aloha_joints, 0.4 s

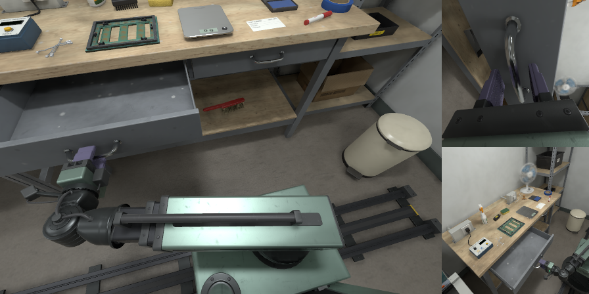R joints -77 9 38 -80 -77 -2, 331 435 695, 99 0 -17, 17 0 99, 42. Torso joints 256. Base. Camera 22 154 1122, 52 -12 -85, -23 -97 0
[-1.343, 0.009, 0.038, -1.397, -1.348, -0.036, 0.45, 0.256, 0.000, 0.000, 0.000]

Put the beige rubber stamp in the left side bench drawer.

[-1.403, 0.006, 0.036, -1.394, -1.408, -0.025, 0.53, 0.258, 0.000, 0.000, 0.000]
